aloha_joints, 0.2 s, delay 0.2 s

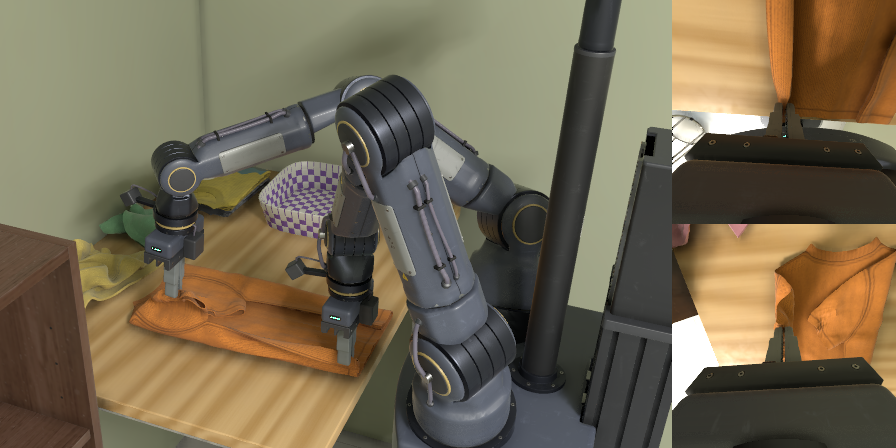R joints -33 63 4 52 -24 73 42, 566 100 99, 9 0 -100, 0 -100 0, 3. L joints -29 22 5 136 -31 38 61, 265 83 40, 0 0 -100, 0 -100 0, 5. Torso joints 403. Base. Camera -86 1117 866, 30 -83 -48, -93 -36 3
[-0.508, 0.384, 0.090, 2.374, -0.546, 0.660, 1.070, 0.04, -0.567, 1.106, 0.066, 0.914, -0.424, 1.274, 0.736, 0.03, 0.403, 0.000, 0.000, 0.000]

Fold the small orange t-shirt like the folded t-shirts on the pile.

[-0.549, 0.421, 0.102, 2.346, -0.536, 0.665, 1.114, 0.06, -0.480, 1.007, 0.057, 1.059, -0.419, 1.231, 0.674, 0.00, 0.403, 0.000, 0.000, 0.000]
